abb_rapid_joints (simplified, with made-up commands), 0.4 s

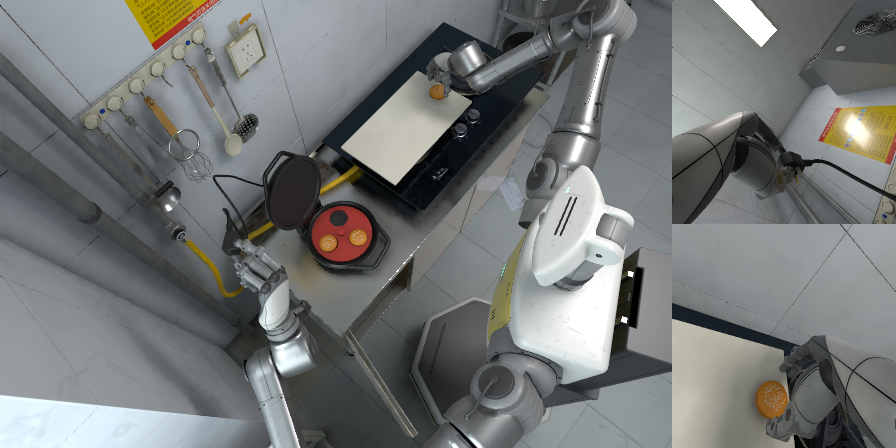R joints 26 114 -68 115 41 -37 103, 449 -687 768, -1 0 -100, 67 -74 -1, 70, tips 12 8 134, 26 93 136, 7 94 136, -11 43 71. L joints 56 75 -47 112 -85 -45 131, 617 186 1225, 90 -30 33, 42 32 -85, 3, tips 18 -42 131, 17 -76 134, 7 -49 68, -11 -46 60. Torso joints 742. Base. Camera 268 370 1953, 24 -36 -90, -93 -36 -11
T_ROB_R: MoveAbsJ [25.8,113.9,-68.5,115.4,40.8,-37.0,102.5], v10, fine, tool0;
T_ROB_R: g_MoveTo 69.6;
T_ROB_R: Set_thumb [11.6,7.9,134.1];
T_ROB_R: Set_index [25.6,93.3,136.0];
T_ROB_R: Set_middle [6.8,94.1,135.8];
T_ROB_R: Set_ring [-10.7,43.1,71.1];
T_ROB_L: MoveAbsJ [55.7,74.7,-46.7,112.3,-85.1,-45.2,131.2], v10, fine, tool0;
T_ROB_L: g_MoveTo 3.3;
T_ROB_L: Set_thumb [17.5,-42.5,131.0];
T_ROB_L: Set_index [17.4,-75.5,133.5];
T_ROB_L: Set_middle [7.0,-48.5,67.7];
T_ROB_L: Set_ring [-11.1,-46.3,60.4];
Set_torso [741.6];
Set_base [0.0,0.0,0.0];

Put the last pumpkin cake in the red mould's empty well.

T_ROB_R: MoveAbsJ [25.6,113.9,-68.8,114.6,40.4,-36.5,102.7], v20, fine, tool0;
T_ROB_R: g_MoveTo 70.2;
T_ROB_R: Set_thumb [11.9,7.9,134.2];
T_ROB_R: Set_index [25.6,93.5,136.0];
T_ROB_R: Set_middle [6.8,94.3,135.8];
T_ROB_R: Set_ring [-10.8,43.0,71.2];
T_ROB_L: MoveAbsJ [55.7,74.6,-46.7,112.3,-85.1,-45.3,131.1], v10, fine, tool0;
T_ROB_L: g_MoveTo 0.0;
T_ROB_L: Set_thumb [16.5,-77.6,111.0];
T_ROB_L: Set_index [28.0,-15.1,94.7];
T_ROB_L: Set_middle [7.0,-47.8,68.1];
T_ROB_L: Set_ring [-11.0,-45.9,60.8];
Set_base [0.1,0.0,0.0];
